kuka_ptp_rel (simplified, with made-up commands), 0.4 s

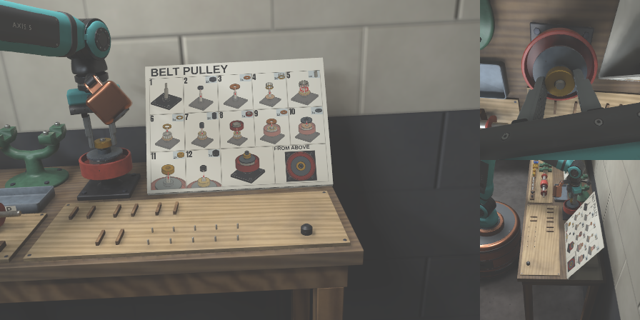R joints -21 8 94 0 77 141, 695 241 112, 0 0 -100, 86 -51 0, 37. Camera 194 -633 418, 69 63 -36, 66 -75 -5

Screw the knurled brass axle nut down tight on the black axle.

PTP_REL {A1 -0.01, A2 0.02, A3 -0.10, A4 0.01, A5 0.12, A6 8.27}
GRIP(46.8)
